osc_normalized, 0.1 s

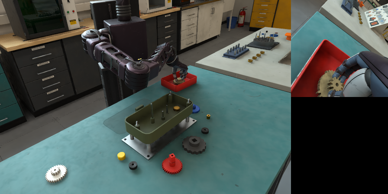R 159 233 35, 0 0 -100, -11 99 0, 19, tips 12 23 104, 20 54 105, 5 55 105, -9 36 47, -18 35 42. Camera 1030 -274 518, -81 29 -51, 37 93 -6

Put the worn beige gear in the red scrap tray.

[0.002, -0.001, -0.008, 0.000, 0.000, 0.000, 0.54, 0.000, -0.025, 0.000, 0.000, 0.013, 0.000, 0.000, 0.013, 0.000, 0.000, 0.000, 0.000, 0.000, 0.000, 0.000]
